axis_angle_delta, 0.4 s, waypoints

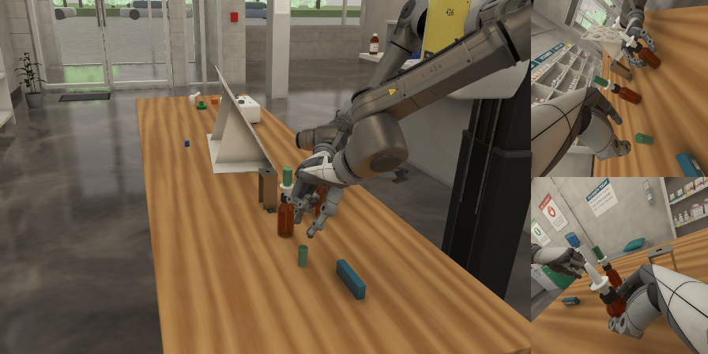R 494 243 54, -17 86 -48, 98 19 0, 31, tips 14 25 134, 25 71 135, 7 74 135, -11 72 131. L 580 447 91, 35 6 -94, -35 93 -7, 20, tips 14 -26 135, 16 -76 136, 7 -47 80, -11 -43 71. Base. Camera 752 1196 500, -11 -92 -38, -99 12 1

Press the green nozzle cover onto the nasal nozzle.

right position: 0.0 0.0 -0.4; rotation: -0.06 1.00 -0.02 0.1; gripper: 1.6; thumb: 0.2 3.2 -1.1; index: -0.2 -1.6 -0.5; middle: -0.1 -1.1 -0.4; ring: 0.0 -0.4 -0.1
left position: 0.2 0.4 -0.9; rotation: 0.44 -0.05 0.90 1.0; thumb: 0.0 -0.1 0.0; index: -0.1 0.1 0.0; middle: 0.0 0.0 0.0; ring: 0.0 0.0 0.0
base: 0.0 0.0 0.0
